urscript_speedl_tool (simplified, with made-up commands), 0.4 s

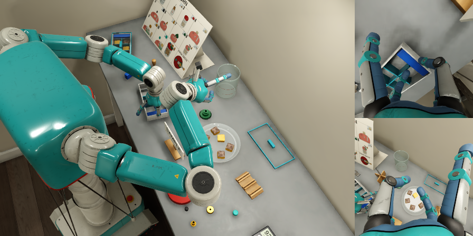R 117 939 763, 56 56 60, 42 43 -80, 23, tips 0 -18 123, 96 0 109, 0 18 123, -94 0 110. L -81 1224 867, 1 100 -2, 27 -2 -96, 29, tips 0 21 123, 83 0 118, 0 -21 123, -83 0 118. Base. Camera 1272, 1 83 56, 100 -1 0

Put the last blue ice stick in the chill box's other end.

right: speedl(in_tool([0.000, 0.000, 0.000, 0.00, 0.00, 0.00]), a=5)
right: rq_move(208)
right: set_thumb([0.000, 0.000, 0.000])
right: set_index([0.000, 0.000, 0.000])
right: set_middle([0.000, 0.000, 0.000])
right: set_ring([0.000, 0.000, 0.000])
left: speedl(in_tool([0.002, 0.001, -0.021, 0.00, 0.00, 0.00]), a=5)
left: rq_move(192)
left: set_thumb([0.000, 0.000, 0.000])
left: set_index([0.018, 0.000, -0.013])
left: set_middle([0.000, 0.000, 0.000])
left: set_ring([-0.018, 0.000, -0.013])
set_base([0.000, 0.000, 0.000])
